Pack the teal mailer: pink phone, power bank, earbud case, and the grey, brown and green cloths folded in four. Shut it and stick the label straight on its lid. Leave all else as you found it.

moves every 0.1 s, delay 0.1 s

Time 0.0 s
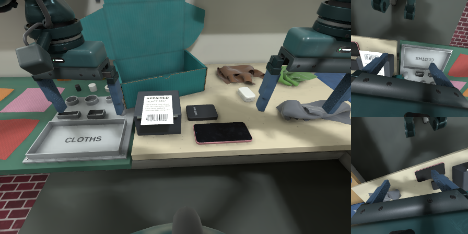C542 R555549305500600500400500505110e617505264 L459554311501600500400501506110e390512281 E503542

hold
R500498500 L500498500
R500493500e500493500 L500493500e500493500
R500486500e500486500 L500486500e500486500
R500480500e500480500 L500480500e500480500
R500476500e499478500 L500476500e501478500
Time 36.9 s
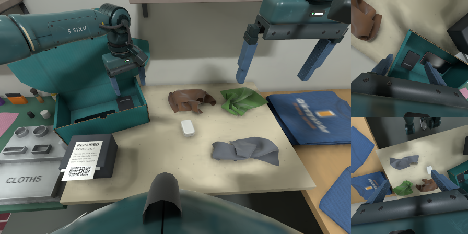C548 R546546312500600500400500494110e612502278 L466591360500600500423500436085e421527300 E497548

L528500484500482500500
L528500485500482500500
L528500485500482500500
L529500485500483500500e514494503
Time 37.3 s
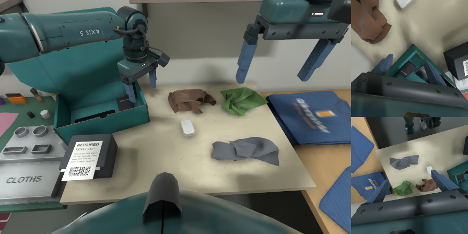C548 R546546312500600500400500494110e612502278 L478591353500600500442500418085e424526301 E497548

L528500485500483500500
L528500485500482500500
L528501485500482500500
L528503486500482500500
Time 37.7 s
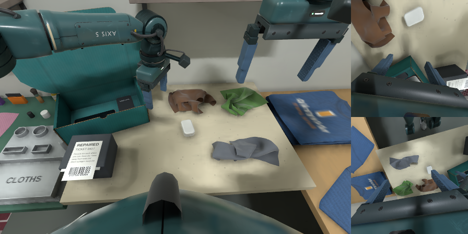C548 R546546312500600500400500494110e612502278 L490591347499600500465500406085e430524302 E497548

L528505488500483500500
L528508489500483500500
L528511491500482499500
L528513493500482499500
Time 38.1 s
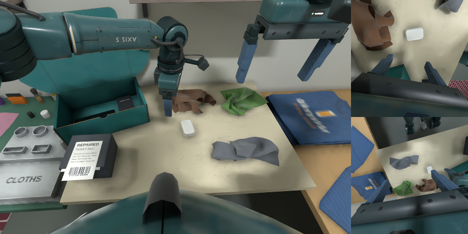C548 R546546312500600500400500494110e612502278 L500594343499600499486499401085e436525303 E497548

L527515494500483500500
L525518495500484500500
L517523497501486500500
L510526498501488500500
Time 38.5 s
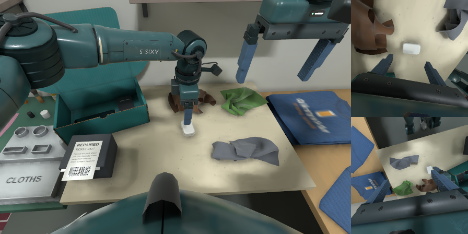C548 R546546312500600500400500494110e612502278 L511602340500600499513499401085e448530304 E497548

L504524499500492500500
L501519500500495500500
L500511500
hold
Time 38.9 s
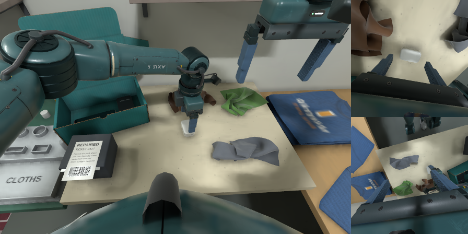C548 R546546312500600500400500494110e612502278 L512610340500600499522499402085e450534304 E497548

hold
hold
L500504500
L501509500
L502515500
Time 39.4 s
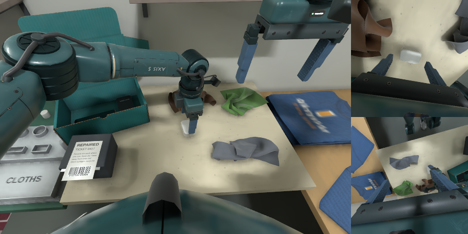C548 R546546312500600500400500494110e612502278 L513612340500600499521499402085e450535304 E497548

L502518500501500500500
L501517499
L500512499
L500506500
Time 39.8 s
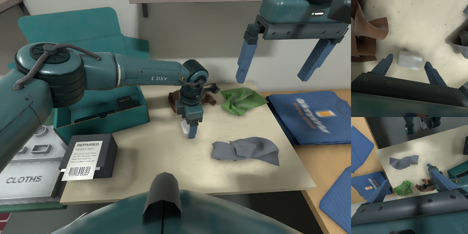C548 R546546312500600500400500494110e612502278 L513618340500600500521500402085e451538304 E497548

hold
hold
hold
L500500500500500499460
L500500500500500499460
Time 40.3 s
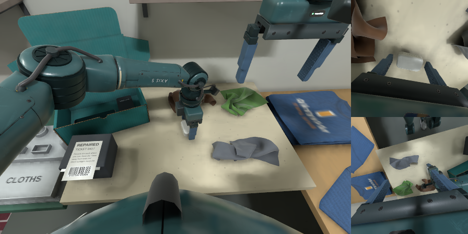C548 R546546312500600500400500494110e612502278 L513619340500600500521500402084e451539304 E497548

L500500500500500500460
L500500500500500500460
L500500500500500500460
L500500500500500500490
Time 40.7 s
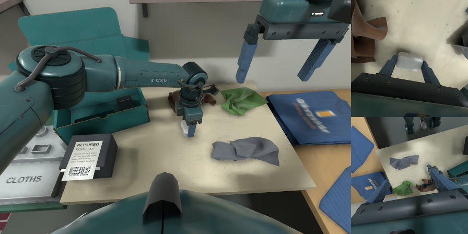C548 R546546312500600500400500494110e612502278 L513619340500600500521500402063e451539304 E497548

L500500500500500500490
L500500500500500500490
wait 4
L500493500
L500485500
L499476501500501500500
L497471501500503500500
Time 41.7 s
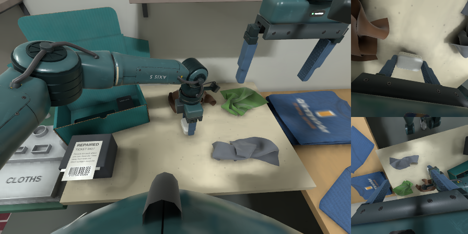C548 R546546312500600500400500494110e612502278 L513613340501600500521500402063e450536304 E497548

L491471502500507500500
L487475502499512500500e488481500
L483478503499515501500e485484499
L481480504499517501500
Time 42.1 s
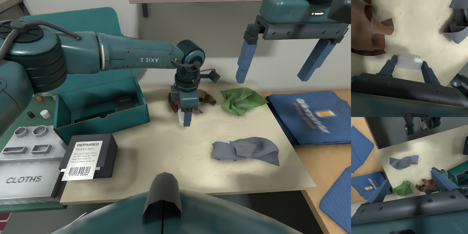C548 R546546312500600500400500494110e612502278 L508602341500600500506500400063e445529304 E497548

L480481504500517500500
L480481504500517500500
L479482505500518500500
L478485505499518501500
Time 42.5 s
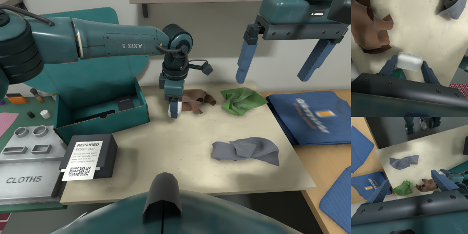C548 R546546312500600500400500494110e612502278 L500595343500600500480500402063e437525303 E497548

L476489506499517501500
L474491507500517500500
L472494508500518500500
L471497508500518500500
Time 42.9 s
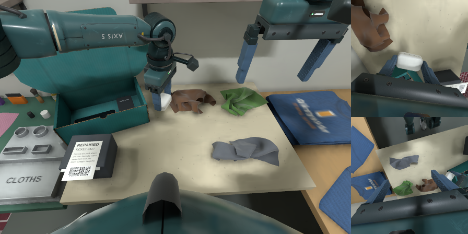C548 R546546312500600500400500494110e612502278 L490591345500600500459500409063e431524302 E497548

L471499508499517500500
L470500508499517500500
L470499508500517500500
L470499509500518500500
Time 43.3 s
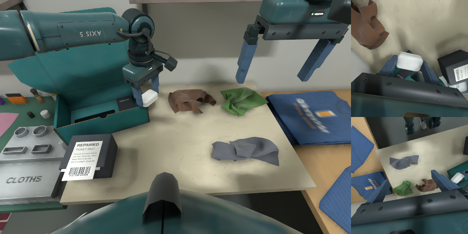C548 R546546312500600500400500494110e612502278 L478590349500600500438500422063e422524301 E497548

L470499509500518500500
L470500509500517501500
L471500508500517501500
L473501507500517500500
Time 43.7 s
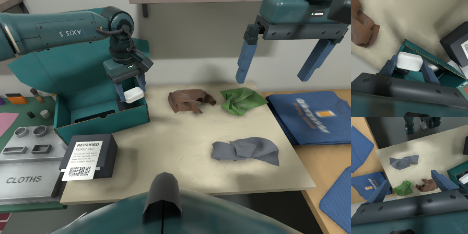C548 R546546312500600500400500494110e612502278 L464590353499600500418500443063e414526298 E497548

L479508506500516500500
L487515504500514500500
L495518502499510500500
L498515501500506500500
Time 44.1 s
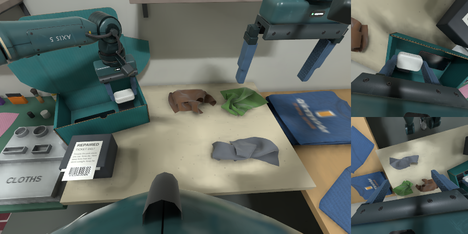C548 R546546312500600500400500494110e612502278 L458595354500600500408500460063e411529297 E497548

L500509500500504500500
hold
L501499500500500500500
hold
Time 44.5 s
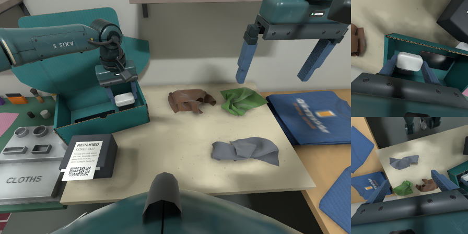C548 R546546312500600500400500494110e612502278 L458598354500600500407500463063e411530297 E497548

hold
L500505500
L500512500
L500520499
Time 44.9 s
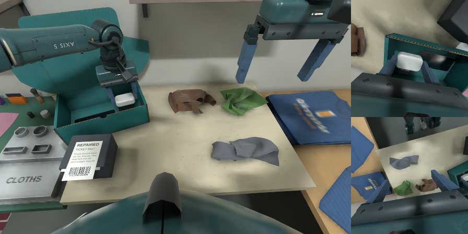C548 R546546312500600500400500494110e612502278 L458600354500600500407500463063e411531297 E497548

L500524499e502507501
L499527499
L500525500
L500522500
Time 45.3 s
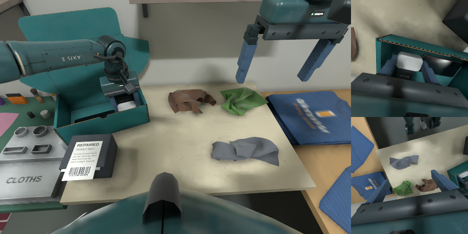C548 R546546312500600500400500494110e612502278 L458610354500600499407500463063e412535298 E497548

L500515500
L500508500
hold
L500500500
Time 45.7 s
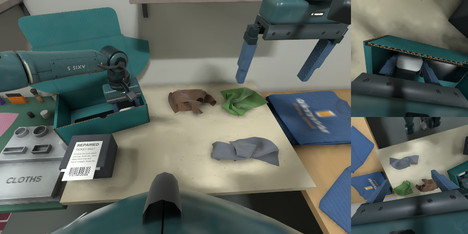C548 R546546312500600500400500494110e612502278 L458614354500600500407500463063e413537298 E497548

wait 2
L500501500
L500502500
L500504500
L500504500
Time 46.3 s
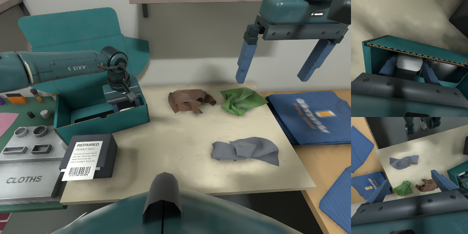C548 R546546312500600500400500494110e612502278 L458615354500600500407500463063e413538298 E497548

L500504500
L500503500
L500503500
L500503500
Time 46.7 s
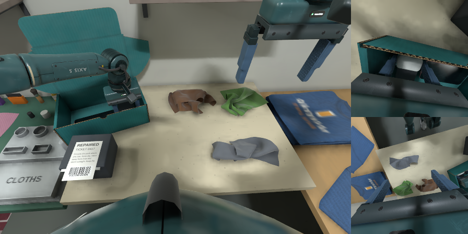C548 R546546312500600500400500494110e612502278 L458617354500600500407500463063e413539298 E497548

L500504500
L500503500
L500503500
L500503500
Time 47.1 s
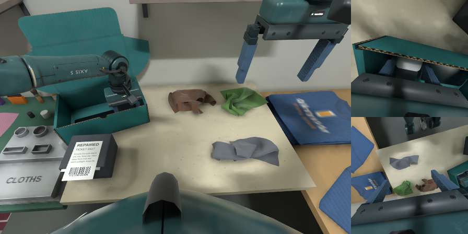C548 R546546312500600500400500494110e612502278 L458618354500600500407500463063e413539298 E497548

L500500500
hold
hold
hold
hold
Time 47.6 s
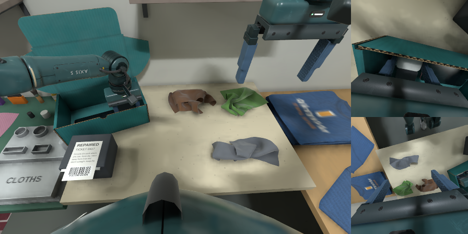C548 R546546312500600500400500494110e612502278 L458618354500600500407500463063e413539298 E497548

hold
L500500500500500500510
L500500500500500500509
hold
hold
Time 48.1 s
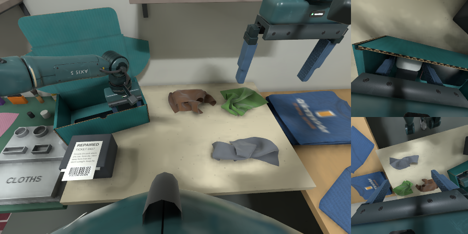C548 R546546312500600500400500494110e612502278 L458618354500600500407500463072e413539298 E497548

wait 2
R505507500500504500460 L500494500
R511516500500508500460 L500488500
R519526500500512500460 L500480500
R524533499500515500460 L500476500
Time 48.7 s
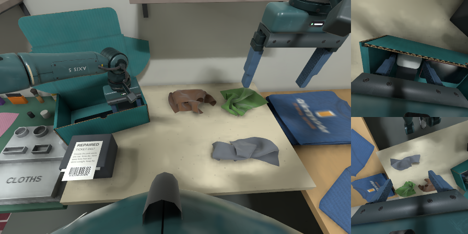C548 R550552312500600500400500504087e616506276 L458614354500600500407500463072e413537298 E497548

R527537499500517500460 L500473500
R527537499500518500460 L500473499
R527536499500518500460e517519482 L500473500
R526536499500518500464 L500473499
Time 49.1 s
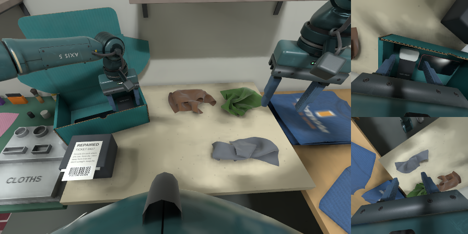C548 R561568311500600500404500529051e624515269 L458602354500600500407500463072e411532297 E497548

R524535500500517500500 L504475498500502500500
R523535500500517500500 L507478495500503500460
R520534499501516500500 L513482491500505500460
R517533499501516499500 L518485487500506500460
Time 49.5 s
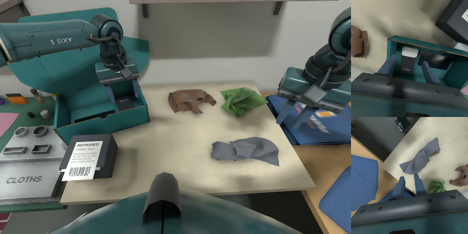C548 R570581311499600500413500549024e628521264 L460594353500600500406500466064e411528296 E497548

R513532499500515499500 L526490483500509500465
R510531499500515500500 L532494479500511500500
R508530499500515500500 L537497476500513500500
R507529499500514500500 L539498474500513500500
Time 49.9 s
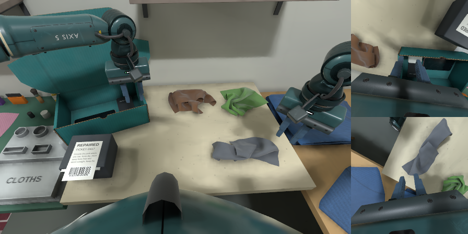C548 R575595310500600500428500569024e630528261 L473590344500600501402500481024e414525298 E497548

R506529499500514500500e500504500 L540499473500514500500e518494506
R506530499501514500500 L540499473499514500500
R506529499501514500500 L540499473499514500500
R506528499500514500500e501511501 L539499474500513499500
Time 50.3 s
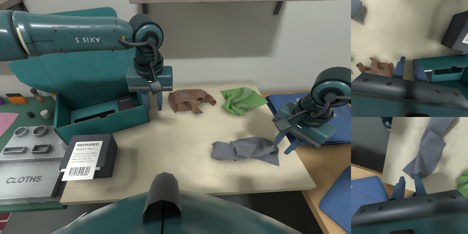C548 R578608309500600500443500582024e630530261 L490589332500600500400500501024e423523300 E497548

R505523499500512500500 L532499479500511499500
R503517499500508500500 L523499484500508500500
R501509500500504500500 L511500491500504500500
L504500497
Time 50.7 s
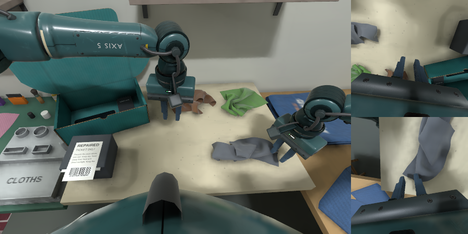C548 R579616309500600500454500589024e630533262 L500589325500600501401500513024e429523302 E497548

hold
hold
R501502498501500500494
R501504496
R501508495
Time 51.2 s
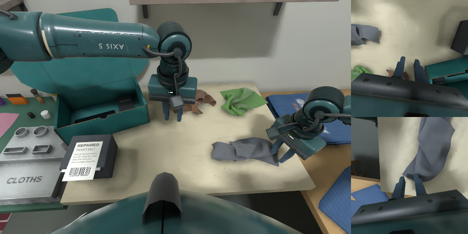C548 R579616309500600500454500589018e631534261 L500589325500600501401500513024e429523302 E497548

R500510496
R500510498
R500508500
hold
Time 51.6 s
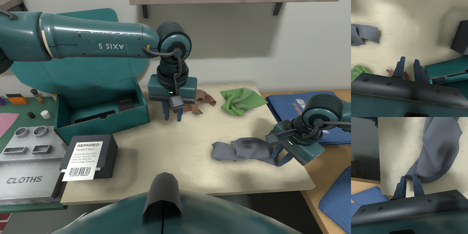C548 R579620307500600500454500589018e630535261 L500589325500600501401500513024e429523302 E497548

hold
hold
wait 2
R500501500
R500502500
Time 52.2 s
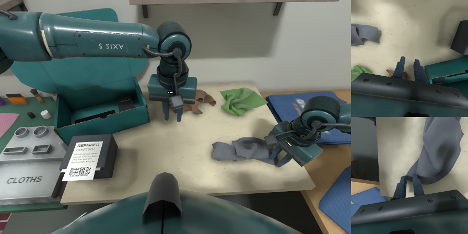C548 R579621307500600500454500589018e630535261 L500589325500600501401500513024e429523302 E497548

R500503500
R500503500
R500503500
R500503500
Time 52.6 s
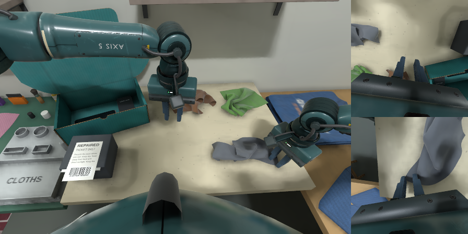C548 R579622307500600500454500589018e630535262 L500589325500600501401500513024e429523302 E497548

hold
R500502499
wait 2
R500502499499500500492
hold
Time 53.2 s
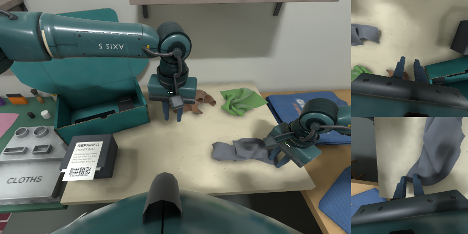C548 R579622307500600501454499589018e630535262 L500589325500600501401500513024e429523302 E497548

hold
R501503499
R501503499500500500495
R501502499500500500495
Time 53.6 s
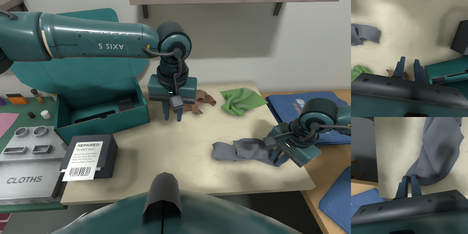C548 R579622308500600501454499589006e630535262 L500589325500600501401500513024e429523302 E497548

hold
hold
R500503499
hold
hold
R501502499
hold
hold
R500503499
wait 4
R501502499
hold
hold
R500503499
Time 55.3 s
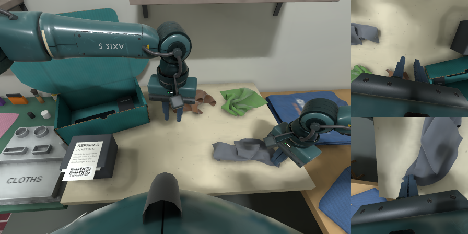C548 R579622308500600501454499589001e630535262 L500589325500600501401500513024e429523302 E497548

hold
hold
hold
hold
R501502499
hold
hold
R500503499
hold
hold
hold
hold
R501502499
hold
hold
R500503499
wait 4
R501502499
hold
hold
R500503499
hold
hold
hold
R501502499
hold
hold
R500503499
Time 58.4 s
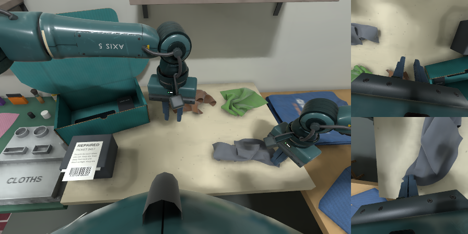C548 R579622308500600501454499589001e630535262 L500589325500600501401500513024e429523302 E497548

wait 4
R500498499
R501496498498500500529
R501492498
R502489497499499500500
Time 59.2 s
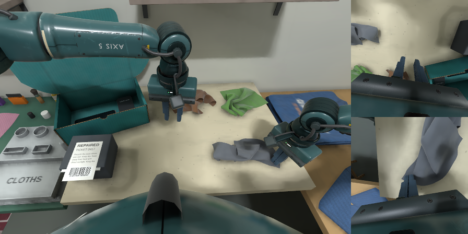C548 R580621307500600500454500589008e630535261 L500589325500600501401500513024e429523302 E497548

R503488494
R504491491
R504493491
R504495494
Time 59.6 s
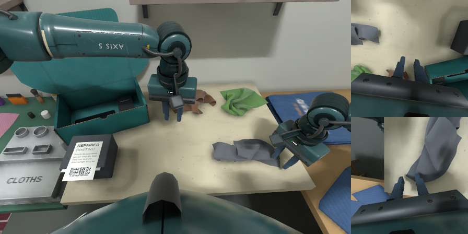C548 R581617304500600499453501588029e632535256 L500589325500600501401500513024e429523302 E497548

hold
hold
hold
R500501498500504500500
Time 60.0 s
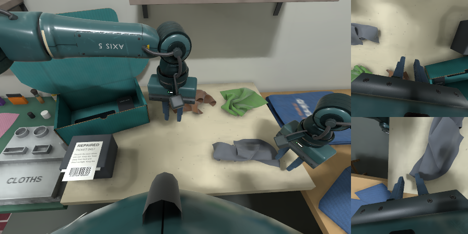C548 R582616303500600499453500588029e633535255 L500589325500600501401500513024e429523302 E497548

R499501496500508500500
R498502495500512500500
R498503495500515500500
R498504494500516500500
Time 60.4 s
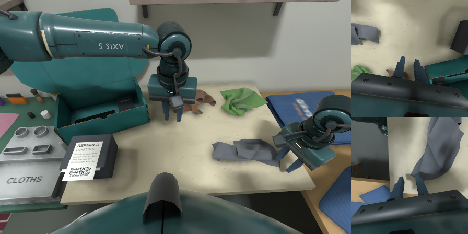C548 R581616302500600499463501593029e633535254 L500589325500600501401500513024e429523302 E497548

R498505494500515500500
R499508496500511500500
R500511499500506500500
R499510503
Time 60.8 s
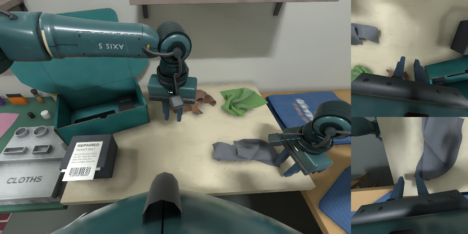C548 R581619300500600499483501599029e633536254 L500589325500600501401500513024e429523302 E497548

R499506506
R499503509
R499501510
R498500510
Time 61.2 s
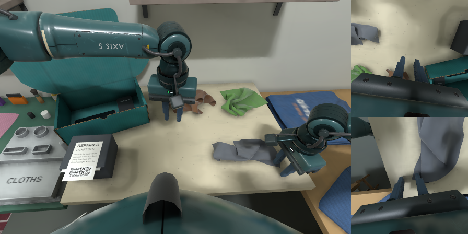C548 R580621302500600499484501599029e632536257 L500589325500600501401500513024e429523302 E497548

R498499510
R498500510
R499500509
R499500508
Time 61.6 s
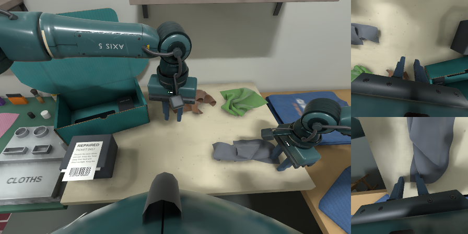C548 R579621307500600499484501599029e630536262 L500589325500600501401500513024e429523302 E497548

R499500506e499497506
Re499497504
hold
hold
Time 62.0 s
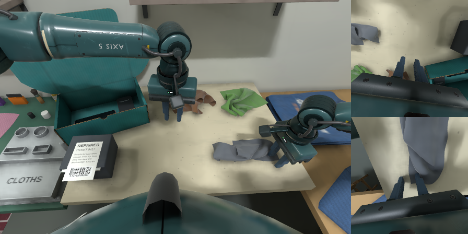C548 R579621309500600499484501599029e630535263 L500589325500600501401500513024e429523302 E497548

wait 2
R500501500
hold
R500502500
R500502500
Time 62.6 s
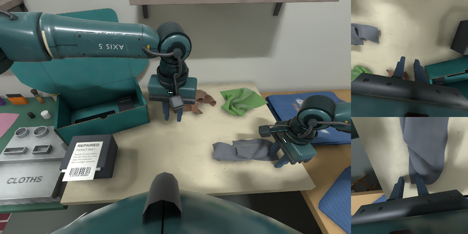C548 R579622309500600499484501599029e630535263 L500589325500600501401500513024e429523302 E497548

R500502500
R500502499
R501502497
R502502495
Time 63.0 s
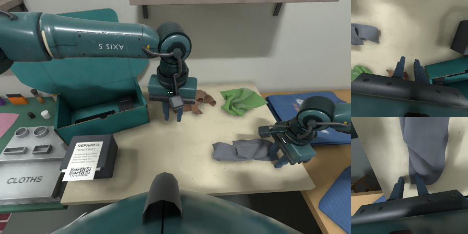C548 R579622309500600500484500599029e630535263 L500589325500600501401500513024e429523302 E497548

R503502493
R503502491
R503502489
R503502489
